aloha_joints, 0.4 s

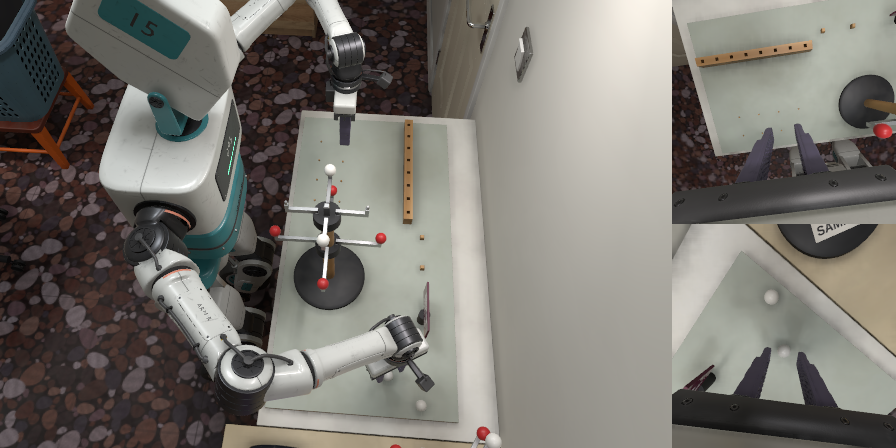R joints 104 51 -123 84 -78 69 -91, 510 -351 58, 0 0 -100, -87 -49 0, 44. L joints 116 46 -96 116 -69 93 -111, 380 174 248, 0 0 -100, -1 -100 0, 36. Torso joints 380. Base. Camera 414 -648 1235, -4 50 -87, 100 6 0
[2.018, 0.795, -1.679, 2.017, -1.196, 1.629, -1.930, 0.28, 1.808, 0.884, -2.154, 1.470, -1.364, 1.198, -1.582, 0.34, 0.380, 0.000, 0.000, 0.000]

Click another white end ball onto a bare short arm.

[2.018, 0.794, -1.679, 2.017, -1.196, 1.629, -1.930, 0.28, 1.742, 0.878, -2.137, 1.450, -1.393, 1.159, -1.579, 0.34, 0.380, 0.000, 0.000, 0.000]
